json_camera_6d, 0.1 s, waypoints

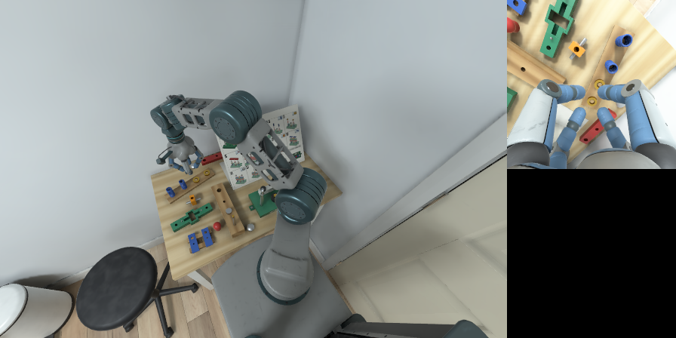R -273 -10 812, 1 62 78, -32 -74 59, 34, tips 0 -26 157, 26 0 157, 0 27 158, -26 0 157. Base. Head -28 52. Camera 794, 0 -62 -79
{"arm": {"position": [-0.273, -0.010, 0.812], "rotation": [-0.947, 0.255, -0.193, -0.320, -0.741, 0.591], "gripper": 0.034, "thumb": [0.000, -0.026, 0.157], "index": [0.026, 0.000, 0.157], "middle": [0.000, 0.027, 0.158], "ring": [-0.026, 0.000, 0.157]}, "base": [0.000, 0.000, 0.000], "head": [-0.488, 0.906]}

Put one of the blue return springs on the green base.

{"arm": {"position": [-0.301, 0.002, 0.820], "rotation": [-0.957, 0.228, -0.179, -0.290, -0.754, 0.590], "gripper": 0.035, "thumb": [0.000, -0.027, 0.157], "index": [0.027, 0.000, 0.157], "middle": [0.000, 0.027, 0.158], "ring": [-0.027, 0.000, 0.157]}, "base": [0.000, 0.000, -0.001], "head": [-0.486, 0.907]}
